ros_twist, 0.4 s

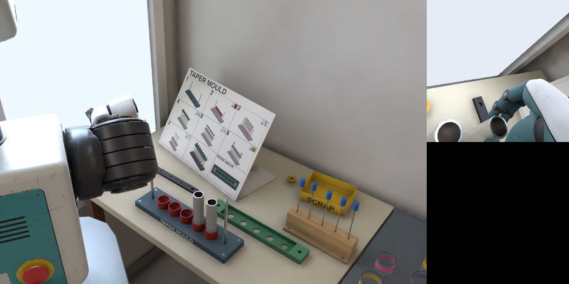R 674 -299 883, 0 1 -100, 94 -35 0, 22, tips 15 29 124, 24 66 125, 6 65 125, -10 42 56, -22 42 51. Base. Camera -556 -111 1729, 77 -30 -56, -36 -93 1

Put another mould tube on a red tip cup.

twist: {linear: {x: -0.048, y: -0.036, z: 0.034}, angular: {x: -0.02, y: 0.01, z: -0.08}}
gripper: {position: 0.007}
thumb: {thumb_x: 0.000, thumb_y: 0.000, thumb_z: 0.000}
index: {index_x: 0.000, index_y: 0.000, index_z: 0.000}
middle: {middle_x: 0.000, middle_y: 0.000, middle_z: 0.000}
ring: {ring_x: -0.002, ring_y: 0.004, ring_z: -0.001}
little: {little_x: 0.000, little_y: 0.000, little_z: 0.000}
cmd_vel: {linear: {x: 0.000, y: 0.000}, angular: {z: 0.000}}
